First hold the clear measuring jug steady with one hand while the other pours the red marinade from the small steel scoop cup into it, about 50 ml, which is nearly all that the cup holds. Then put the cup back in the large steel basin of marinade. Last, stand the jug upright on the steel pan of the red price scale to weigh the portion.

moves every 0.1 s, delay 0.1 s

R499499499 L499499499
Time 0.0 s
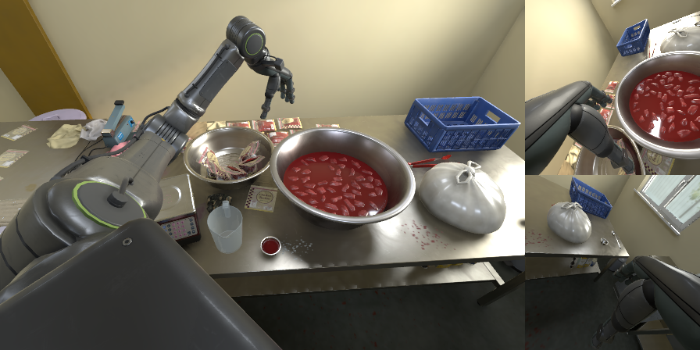C543 R699628268500600500566500575114t518487647i525624648m505625649r485625645l467623622e645610180 L513594431500600500434500425114t518513647i525376648m505376649r485375645l467377622e436590377

Lt500502500i500497499m500499500
Lt500510496i500488495m500493497r500497499l500499499
Lt499519490i500478486m500484490r500488493l499493496
Lt500524484i500476481m500473482r500478485l498484488
Lt503520484m500477482r500477482l498479483
Lt502512488m500488488r500487488l498482482
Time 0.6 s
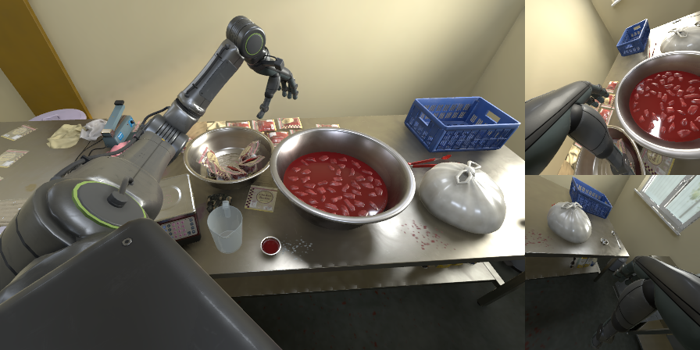C543 R699628268500600500566500575114t518487647i525624648m505625649r485625645l467623622e645610180 L513594431500600500434500425114t518532637i525355636m505358639r485362637l466371618e436590377

Lt498505494i500496495r500494493
Lt498502498i500498497m500499498r500496495
Lr500496497l499496495
Rt500498500i500503499m500501500
Rt500490496i500512494m500507496r500503498l500501499 Ll499496495
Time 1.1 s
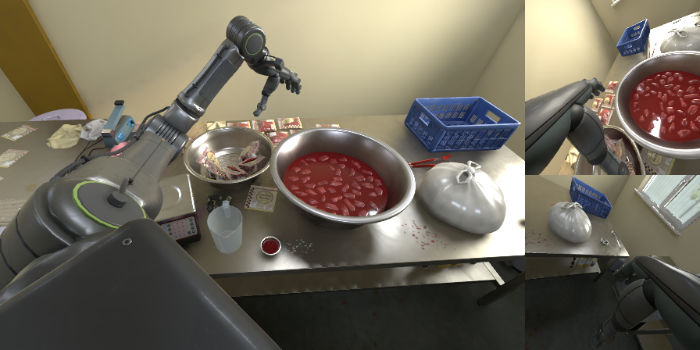C543 R699628268500600500566500575114t518487647i525624648m505625649r485625645l467623622e645610180 L513594431500600500434500425114t518544626i525346625m505345626r485346622l465355604e436590377

Rt499481490i500521487m500517489r500512493l499507496 Lt500500499l499496495
Rt501476483i500524481m500524482r500522485l498516488
Rt501481484i500518482m500522482r500523483l498521483
Rt499488489i500510490m500512489r500513488l498518482
Rt499495494i500504495m500505495r500507493
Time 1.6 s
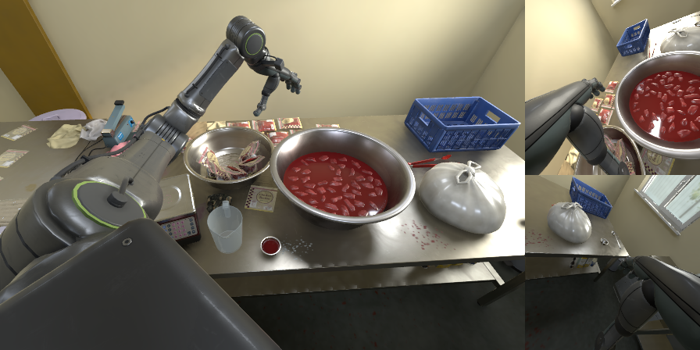C543 R699628268500600500566500575114t518462631i525650630m505650631r485647630l465637612e645610180 L513594431500600500434500425114t518544625i525346625m505345626r485345622l463350598e436590377

Rr500505495
Rt500500499i500499500m500500501r500501499 Lm500501500r500501501l500501501
R496499504501500501500t500504503i500495505m500496504r500495505l501495505 L496503495500502500500t500496503i500504504m500504504r500504504l501504505
R490499513503499503500t501507507i500492508m500492507r500491509l502492508 L491510488500505499500t500493507i500507507m500508507r500508507l502506507
R480499526506499506500t501510510i500490510m500490509r500490509 L483520479499510499500t500490510i500510509m500510509r500510509l503508509
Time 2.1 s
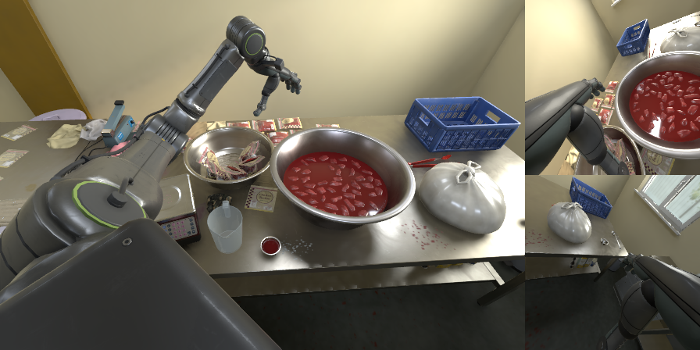C543 R699628268500600500566500575114t517458626i525652627m505653628r485652625l465642607e645610181 L513594431500600500434500425114t518543626i525347626m505347627r485346623l464352600e436590377

R471499538509498510500t500511509i500490509m500489509r500489509l500496504 L475530470499515498500t500489509i500511509m500511509r500511509l502509509
R464499547511498512500t500511507i500489508m500489508r500494504 L470538464498519498500t500489508i500511509m500510509r500511509l501509509
R461500552512498513500t500508505i500494504m500495504r500495504 L467542460498521498500t500491505i500505504m500505504r500505504l500503503
R460501555512498514500t500503503i500499501m500501500r500497502 L466544458497522498500i500505503m500504503r500504503l500503503
R460501555512498514500t500498498i500497501m500499500 L466544457497522498500t500503499i500502501m500501500
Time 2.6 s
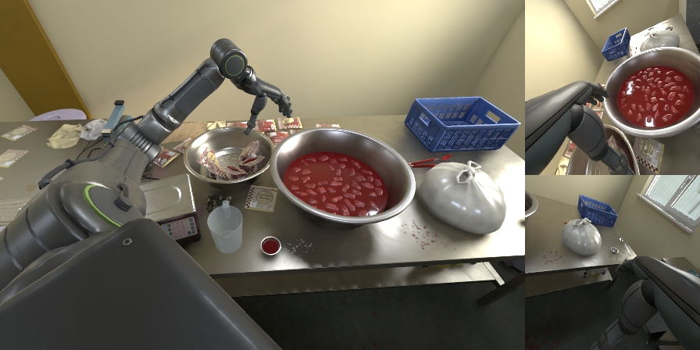C544 R688627282487598511564500577114t518474640i525636641m505637641r485639636l467633615e643614189 L505606418501600499420500440114t518526640i525362640m505362641r485362637l466364613e417591368

R460502555512498515500t500492494i500499501m500498501 L466545457497522498500t500499500i500506503m500504501
R460501555512498515500t500497497i500499501m500497502 L467545457497522498500t500506496i500501501m500501501
R460502555512497515500t500503502 L467545456497522499500t500501498
R460502555512497515500 L466544456496522499500t500498501
R460502555512498514500t500505503i500499501 L466544456496522499500t500490504i500503501m500502500
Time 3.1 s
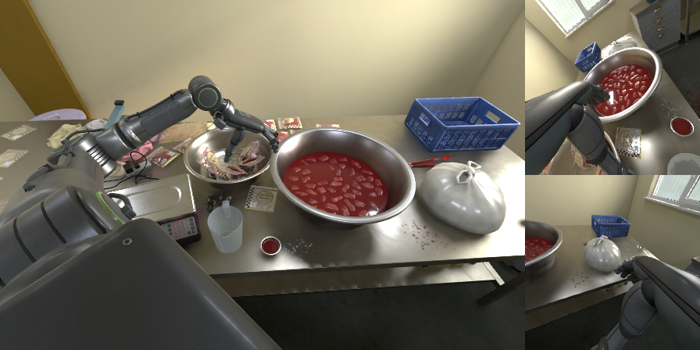C544 R673628303468592524562501579114t518471637i525636642m505636642r485637638l467633615e637620205 L493622403502600496407500464114t518528638i525366642m505364642r485364638l466366615e395590355

R460502555512498515500t500509503i500494502m500497501 L466544457496522499500t500499501i500499500m500501500
R460502555512498515500t500500499i500500499m500500501 L467544457497522499500t500499500i499500500
R460502556512498515500t500498499i500502499m500501500 L467545457497522500500t500494502i500504501m500502501
R460502556512498515500 L469544458497521500500t500501500i500499500m500499500
R460503555512498515500 L471543461497519501500
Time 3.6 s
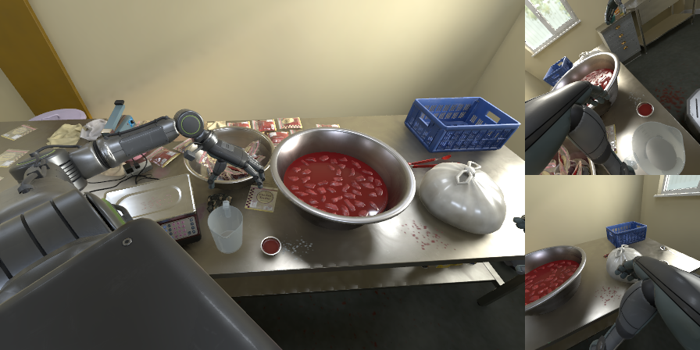C544 R656628327449578536558501581114t518478641i525633642m505635643r485637638l467633615e628625222 L480641386501600491400500494114t518523640i525366642m505365642r485364638l466366615e383592343

R460503555511498515500 L477541469498516500500i500497499
R460503555511499515500 L484539477498511500500
R460503555511499515500 L491533486
R460503556511499515500 L496527493499503501500
R460503556511498515500 L499517497
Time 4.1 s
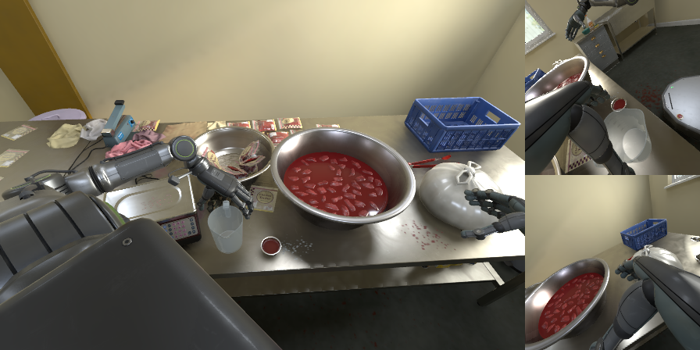C544 R637629353431557545555500583114t518476640i525635642m505636643r485637638l467633615e617626237 L470660372499599488402501518114t518524640i525365642m505364642r485364638l466366615e381602334

R460504556511498516500 L500509498
R460503555510499515500
R461504554510499515500
R465503548509499513500
R471502539507500511500
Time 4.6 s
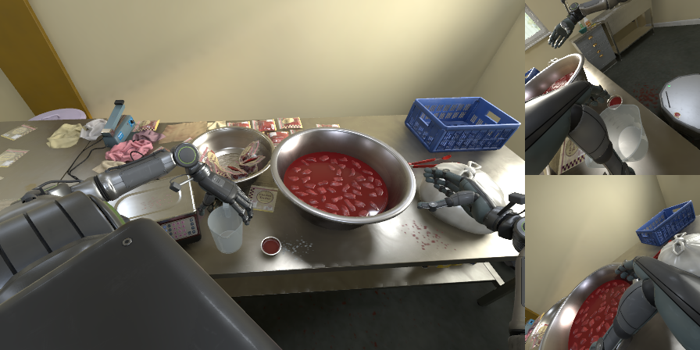C544 R620630376419533549552500585114t518476640i525635642m505636643r485637638l467633615e608621253 L470664371498599488402500519114t518524640i525365642m505364642r485364638l466366615e383607331

R481501526505501508500
R490500513502501504500
hold
hold
hold
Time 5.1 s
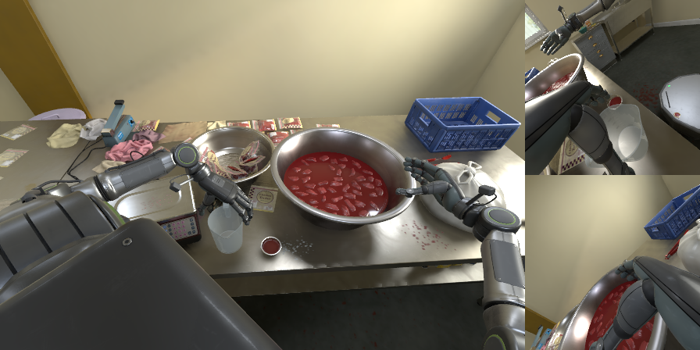C544 R608631388416521551552500585114t518476640i525635642m505636643r485637638l467633615e601616263 L467666372498599488402500520114t518524640i525365642m505364642r485364638l466366615e380608332

hold
hold
hold
R499498497 L500498499
R499497496 L500497498
hold
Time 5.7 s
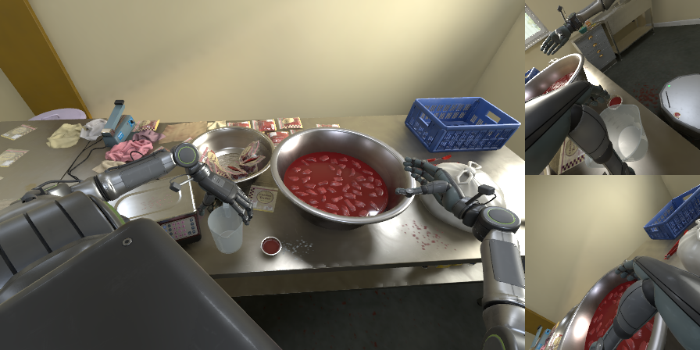C544 R612630388416521551552500586114t518476640i525635642m505636643r485637638l467633615e604615262 L470664371498599488402500519114t518524640i525365642m505364642r485364638l466366615e383606331

hold
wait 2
L500503499
L500508500
L501514501
L501517502
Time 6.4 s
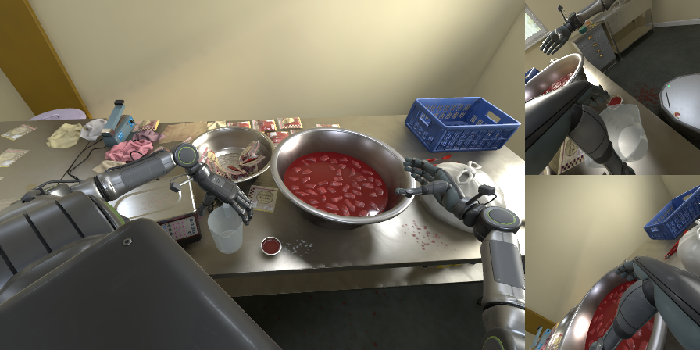C544 R611630387416521551552500586114t518476640i525635642m505636643r485637638l467633615e604615262 L470665371498599488402500519114t518524640i525365642m505364642r485364638l466366615e383607331

L501519501
L501517500t500497501i500503501m500502501r500502501l500502501
L500514500501500500500t500498501i500501500m500501500r500504503l500504503
L500510499t500492503i500504502m500502501
L500505499t501500500i500500501m500501501r500501500l500501501
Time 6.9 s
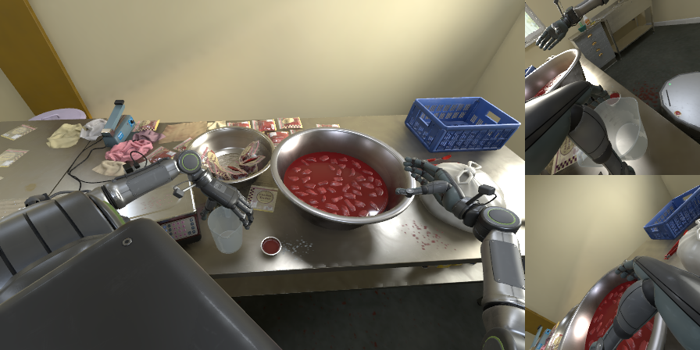C544 R611630387416521551552500586114t518476640i525635642m505636643r485637638l467633615e604615262 L470672372498599488402500519114t518522641i525366642m505365643r485366639l466368616e387613329

Lt500500501i500500501r500501500l500501501
Lt500492502i500504501m500503500
Lt500501500i500502501m500501501
Lt500499500i500502501m500500501
Lt500492502i500505502m500502501
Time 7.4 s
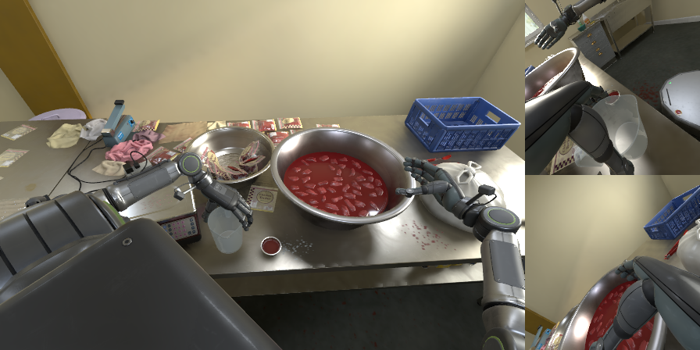C544 R611630387416521551552500586114t518476640i525635642m505636643r485637638l467633615e604615262 L470674372498599488402500519114t518518643i525369644m505368644r485368640l466370618e387614328

Lt500499501i500501501m500502501r500503502l501508505
Lt500499502i500503502m500505503r500506504l501509506
Lt500505500i500497499m500507504r500509504
Lt500504498m500510503r500510502l500503502
Lm500511501r500505500l500503502
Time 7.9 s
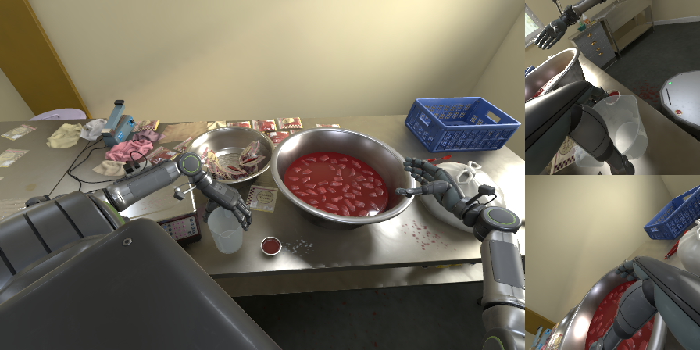C544 R611630387416521551552500586114t518476640i525635642m505636643r485637638l467633615e604615262 L470674372498599488402500519114t518518645i525370645m505375648r485376645l467380624e387614328

Lt500490503i500506503m500499500r500500499l499499499
Lt500478506i500512504m500499500r500498500
Lt501468506i500517505m500502501
Lt501471504i499517504
Lt501474504i499520505m500506501r500501500
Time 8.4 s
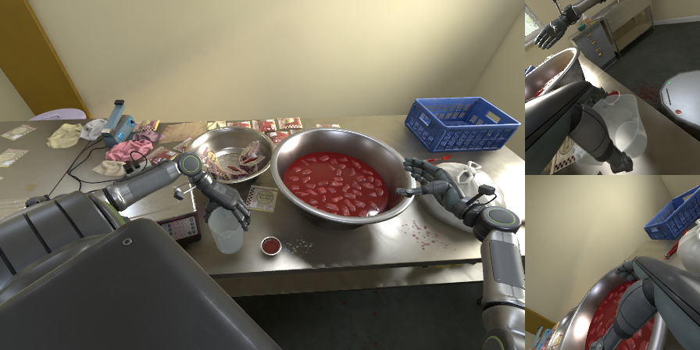C544 R611630387416521551552500586114t518476640i525635642m505636643r485637638l467633615e604615262 L470674372498599488402500519114t518509647i526371646m505379649r485378644l467383626e387614328

Li498521506m500507501
hold
Lm500506501
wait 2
L500494499
L500486499
L502475499
L504465499
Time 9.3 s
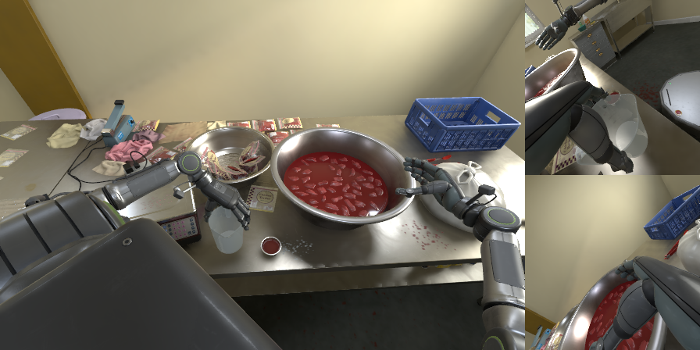C544 R611630387416521551552500586114t518476640i525635642m505636643r485637638l467633615e604615262 L470672372498599488402500519114t517512646i525369645m505378650r485379644l467383626e387613329

L510455499
L516448499500499500500
L526443500
L533441501499498500500
L539440502499498500500
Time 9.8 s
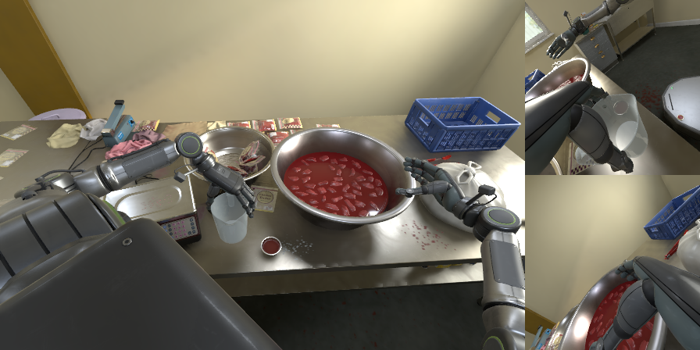C544 R611630387416521551552500586114t518476640i525635642m505636643r485637638l467633615e604615262 L474656373498599488402500519114t517512646i525369645m505378650r485379644l467383626e385603336

L543441503500498500500
L546443505500497500500
L549445506500497500500
L552448508500496500500t502474504i498523506
L555452511500496500500
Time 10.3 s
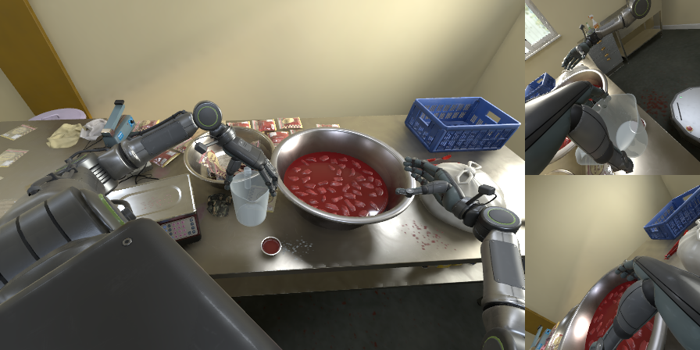C544 R611630387416521551552500586114t518476640i525635642m505636643r485637638l467633615e604616262 L494631375498599488401500515114t517512646i525369645m505378650r485379644l467383626e396600350

L559458513500495499500
L562464515500494499500
L565470516500494499500
L566476517501494500500
L568481517501494500500
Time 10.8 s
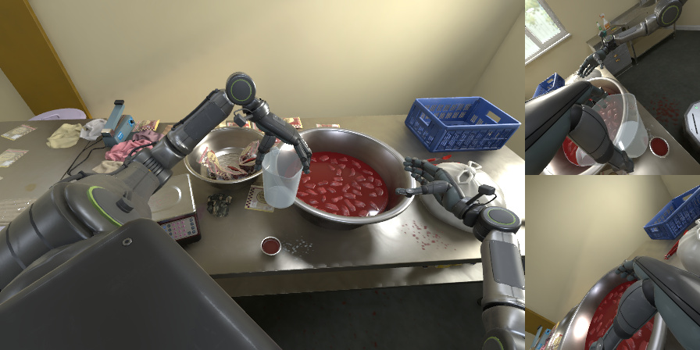C544 R608631387417521551552500585114t518476640i525635642m505636643r485637638l467633615e600617262 L515617383499599487400500508114t519512646i525370645m505379650r485379644l467383626e422608363

L569486517501493500500
L570491518501493500500t499474504i499522506m501505500
L571495518501493500500
L571498517501493500500
L571500517501493499500
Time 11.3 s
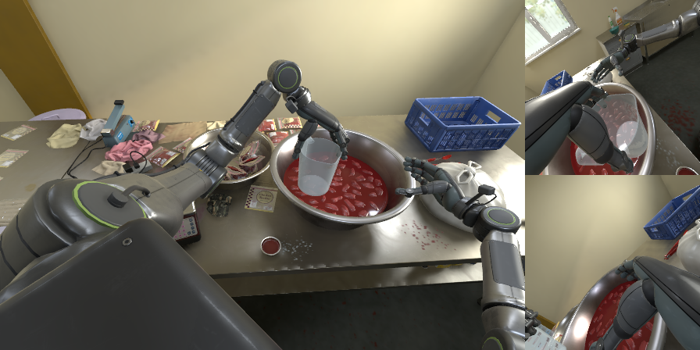C544 R608631387417521551552500585114t518476640i525635642m505636643r485637638l467633615e599617262 L543613391500599486400499498114t518512646i525370645m505378649r485379644l467383626e457611367

L570502516502493499500
R498498498 L570504516502493499500
R491498502 L568504515502494499500
R482498508 L564505513502494500500
R471499515 L553504511502495500500
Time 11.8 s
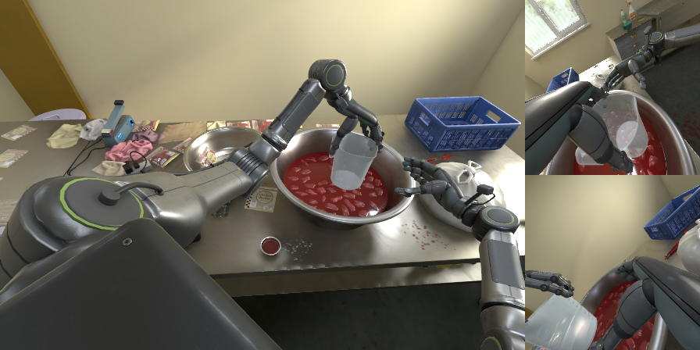C544 R609635387417521552553500585114t518476640i525635642m505636643r485637638l467633615e601621261 L574618397501599486401499490114t517512646i525370645m505378649r485379644l467383626e488611363

R463499520501500500500 L540503508502496499500t501475504i499523506
R459500522 L523501505
R458499522 L510500502
R463499519
R470498515500500500500t500501501i500498501m500498501r500499501l500498501
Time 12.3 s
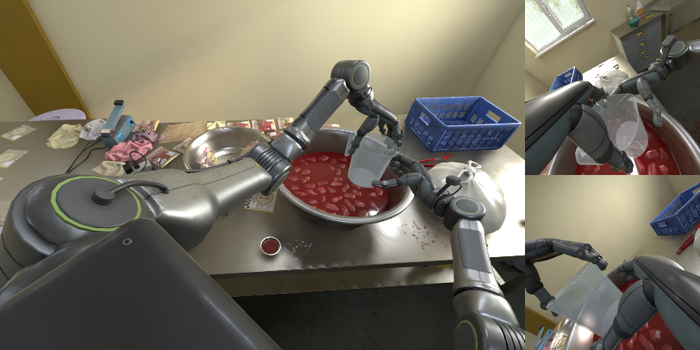C544 R595636396417521551553500585114t518476640i525635642m505636643r485637638l467633615e593619267 L587619400501599487401499486114t517512646i526370645m505378649r485379644l467383626e501606361

R478498511t500503502r500496503l500496503
R484498507t500507502i500497501m500498500r500496503
R490498503t500501500i500500501m500499501r500499501
Rt500500501i500500501m500500501r500499501
Rt500507503i500496502m500497501r500499500 Lt502476504i498524506
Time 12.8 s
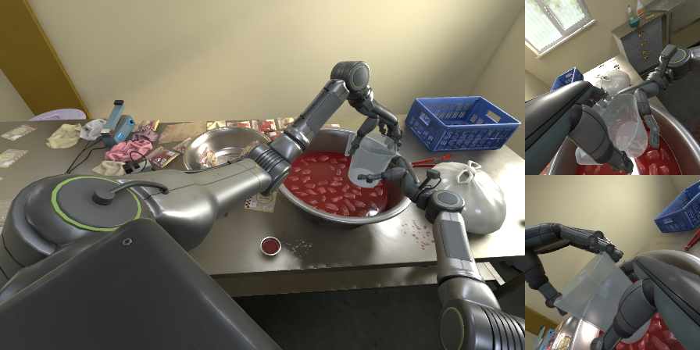C544 R587636401417520551552500585114t518481642i525633643m505634643r485633641l467630618e588617271 L587620400502599488401500486114t517512646i526370645m505378649r485379644l467383626e502606360

Rt500499500i500498501m500498501
Rt500501500i500497501m500499500
Rt500508502i500494502m500498501
Rt500499500i500501500m500500501
R499498496i500503499
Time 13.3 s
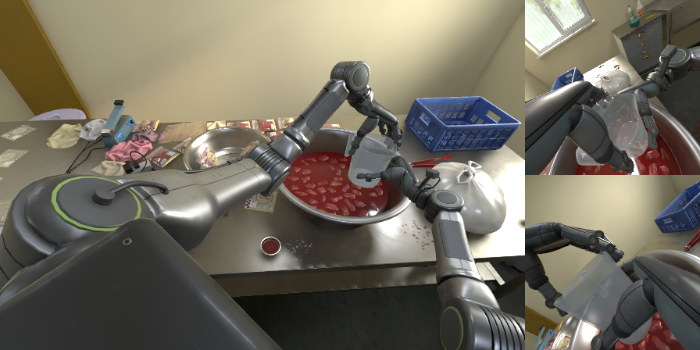C544 R587636401417521551553500585114t518486645i525627646m505631645r485632641l467630618e588616271 L587620400502599488401500486114t519512646i525370646m505379649r485379644l467383625e501606360

R499497495 L500498497
hold
hold
hold
hold
Rt500501501i500498501m500497501r500499501l500498501
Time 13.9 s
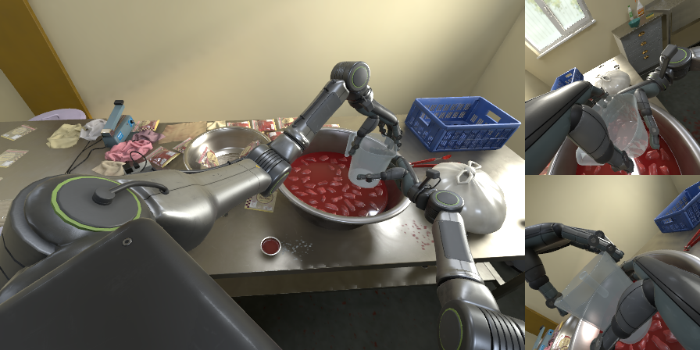C544 R587636401417521551553500585114t518480643i525631644m505632646r485632641l467630618e588617271 L587620400502599488401500486114t519512646i525370646m505379649r485379644l467383625e501606360

Rt500505503i500495503m500494503r500496503l500495503
Rt500508504i500492504m500491503r500492504l500493505
Rt500510504i500490504m500490502r500490503l500492505
Rt500499499i500489502m500489501r500489501l500492505
Ri500502499m500494500r500490500l500494503 Lt500477504i499525506m500506501
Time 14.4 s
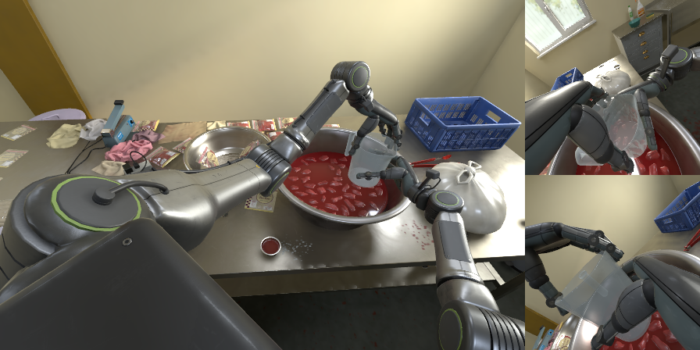C544 R587636400417521552553500585114t517486646i525624648m505620649r485622645l467620624e588617271 L587620400502599488401500485114t519512646i525370646m505379649r485379644l467383625e501606360

Rm500495500r500495500
Rt500505502i500495501m500499500r500496500l501497501
Rt501518504i500485503m500497500
Rt501500500i500503499m500498500r500499500l500508496
Rt500502501i500496501r500498500l499507497
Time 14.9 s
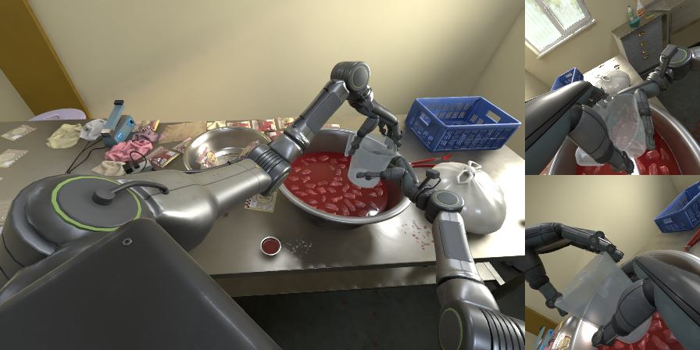C544 R587636401417521552553500585108t518490647i525618649m505614649r485613644l467615626e588617271 L587620400502599488401500486114t519513646i525371646m505379650r485379644l467383625e501606360

Rt500513503i500488502m500495500l500502500
Rt500528504i500482503m500493500l500494503
Rt501530503m500492500r500495501l500492504
Rt500531504i500481501m500486499r500494501l500493503
Ri500480501l501493503
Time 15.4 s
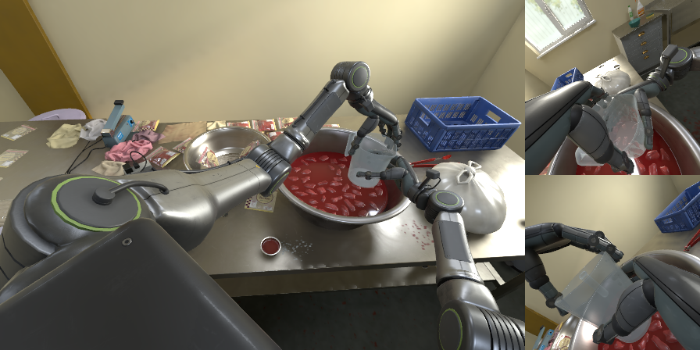C544 R587636400417521552553500585104t518493648i525617649m505613649r485612645l467615626e588617271 L587620400502599488401500485114t518513646i525372646m505379650r485379644l467383625e501606360

hold
Rt500531504i500483501
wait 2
Lt500488503i499512504m500502500l500498499
Lt501500500i500500501m500501500l500500501
Lt501500500i500500499m500499500r500499500l500499500
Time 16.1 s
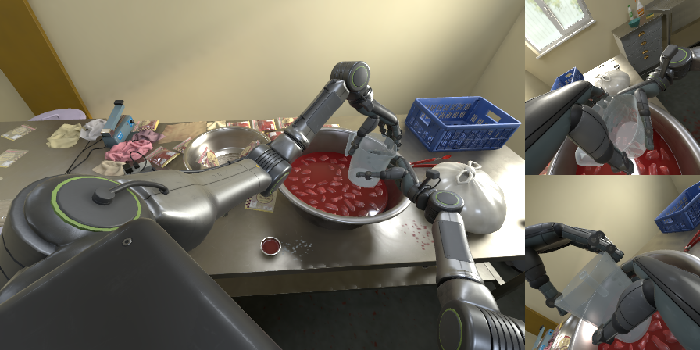C544 R587636400417521552553500585104t518491648i525615648m505613649r485612645l467609629e588617271 L587620400502599488401500486114t518514646i525370645m505379650r485379644l467383625e502606360

Lt500500501i500502500
Lm500499500r500498500l501500500
Lt500500501i500500499m500499500r500498500l500499500
Lt501502499i500496497m500495498r500495499l500496498
L500499498t501504498i499494496m500492496r500493497l499493496
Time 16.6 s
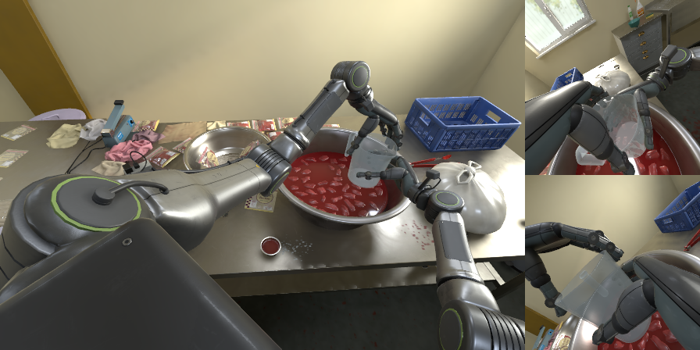C544 R587636400417521551553500585104t518492648i525615648m505613649r485612645l467609629e588617271 L587620400502599488401500486114t517519645i526369644m505376649r485376644l467381625e502606360

Lt501502498l500493496
Rt499530504m500486500r500495500 Li500499500m500498499l499493495
L500495498t500499498i500499499m500498499r500497499l499493495
L500487498t500503497m500498499r500497498l500496497
L499475498t500501499i500499500l500496497
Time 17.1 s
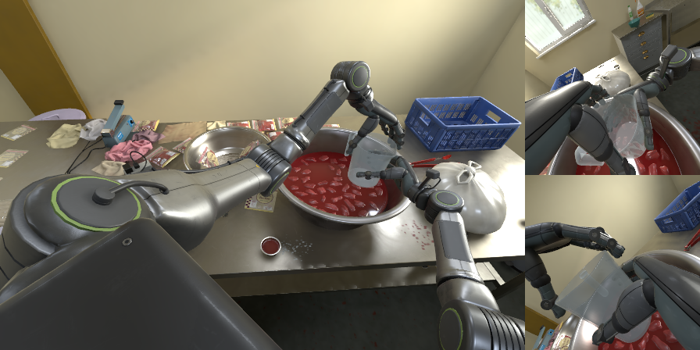C544 R587636401417521551552500585105t518491648i525615648m504613649r485612645l467609629e588617271 L587620400502599488401500486114t518521643i525364641m505369646r485369641l467375621e502606360

Rt499530504i500482502l500498501 L496464497500499500500i500501501m500499499
L488461495499498500500i500502501l499494496
L474463492497496500500t500499501i500503502l499496497
L458473488495494500500i500503502l499496497
L444483484493491499500i500503502
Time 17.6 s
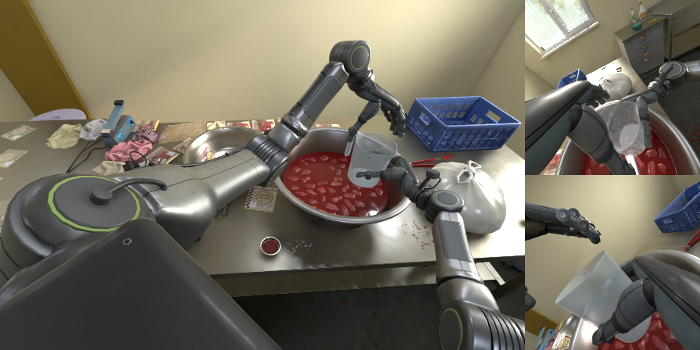C544 R587636401417521551553500585105t518491648i524615648m504613649r485612645l467608629e587617271 L582606399503599486401500483114t518522642i525365642m505367644r485367640l467370618e500601364

L434493481492488498500
L429500479492486498500
L429507476493484499500t500496502i500503502m500503502r500502502l500504503
L430513474493483499500t500494503i500505503m500505503r500504503l500505504
Rt498529504m501486500l500499500 L432520473494481499500i500506503m500505503r500504503l500505503
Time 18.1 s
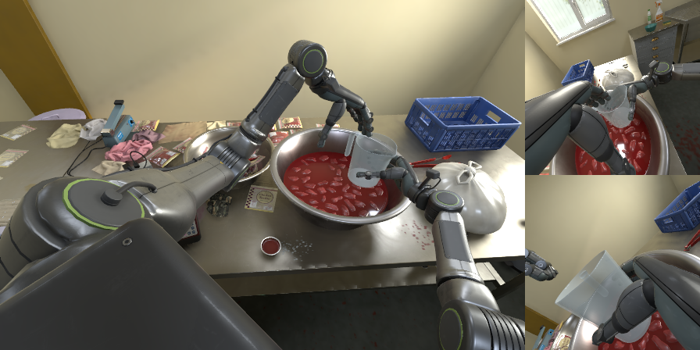C544 R584632401416521551552500585105t518491648i524615648m504613649r485612645l467608629e586613272 L557600393508597479406501467114t518520643i525368644m505368645r485367640l467370617e473606368

L434525472495480499500t500496502i500506503m500505503r500505503l500505503
L437531472496479499500i500501501m500501500r500504502
L440536471497478500500t500489502i500506502m500503500
L443541471498478500500t500498501i500501501m500501500
L447545471499478501500t500493502i500504501m500503501
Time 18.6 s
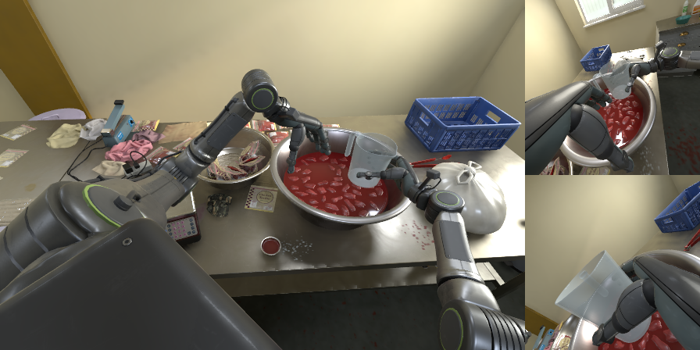C544 R584632401416521551552500585106t517491648i524615648m505613649r485612645l467608629e586613272 L529613381518596478421500439114t518509648i525377648m505375648r485374644l467377622e438615363

L452550472501478502500t500504499i500499500m500500501
L457554473501477503500
L463558474502477504500
L468561476503478505500
L473564478503479506500
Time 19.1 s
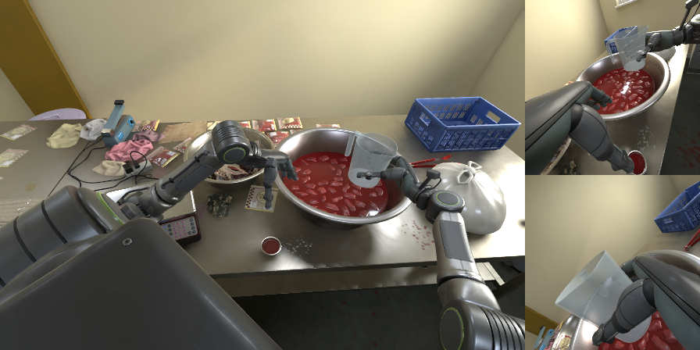C544 R588630401416521550552500586106t517491648i524615648m505613649r485612645l467608629e590612272 L514632371521597486445500417114t518513647i525376648m505375649r485374644l467377622e419626342

L479567480503480507500
L485569483504481509500
L492570486504483510500
L498570489504485512500
L504571492504488513500
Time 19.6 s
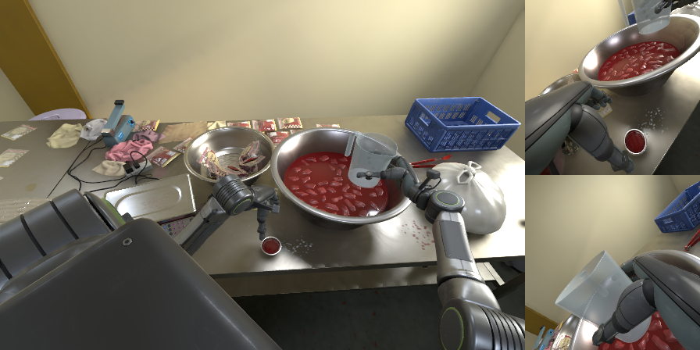C544 R588630401416521551552500586106t517491648i524615648m505613649r485612645l467608629e590611272 L507660365515599495469500405114t518513647i525376648m505375649r485374644l467377622e427650306

L508568495503491512500
Rt498528504r501494500 L510562497503494511500
L509552498502496508500
L506539498
L504526498
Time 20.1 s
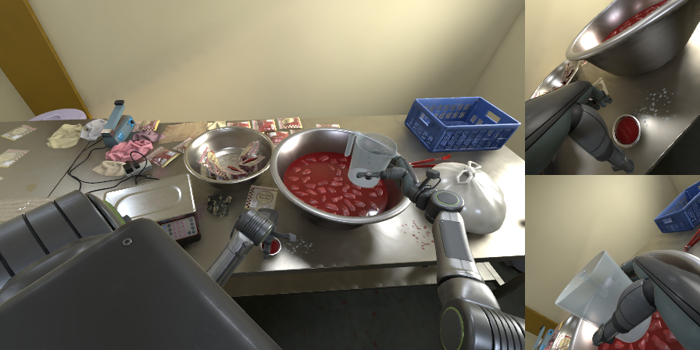C544 R588630402416521551552500586106t517491648i525615648m505613649r485612645l467608629e590611272 L508685365501600499481499402114t518513647i525376648m505375649r485374644l467377622e445658281

hold
hold
L501501499
hold
hold
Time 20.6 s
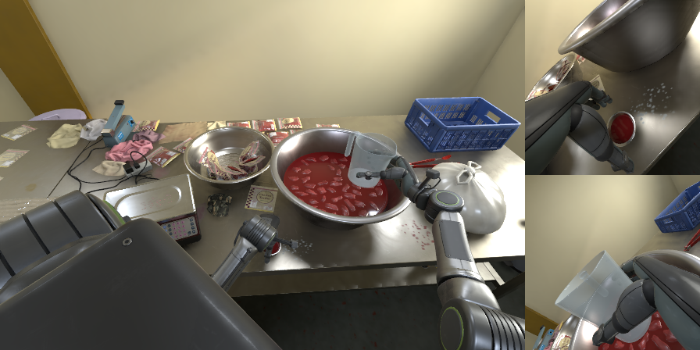C544 R588630402416521551552500586106t517491648i525615648m505613649r485612645l467608629e590611272 L509690364500600499481499402114t518513647i525376648m505375649r485374644l467377622e447658277

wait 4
Rt499527504i500481502
hold
hold
Ll500501501
Li501500500r500508501l500502501
Li502500500m501500500r500538497l501519507
Li503500500m502500500r502571468l506557499
Lm503500500r503562444l509572467
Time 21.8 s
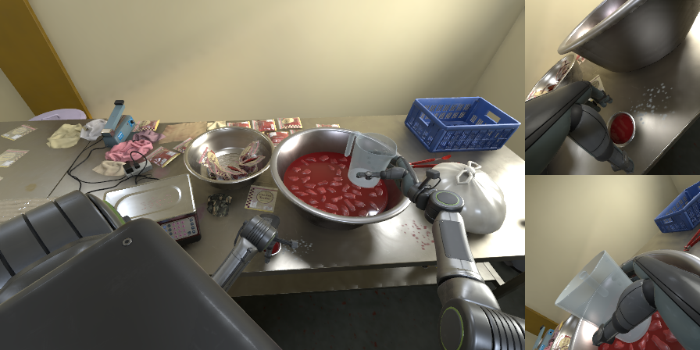C544 R588630402416521551552500586106t517491648i525615649m505613649r485612644l467608629e590611272 L509690365500600499481499402114t518513647i525376649m505375649r485381645l467380624e447658277

Lr502530443l506548444
Lr501506468l502514455
Ll500498483
Lr501500497l501501496
Rt500526504r500494501l499499501 Ll501500498
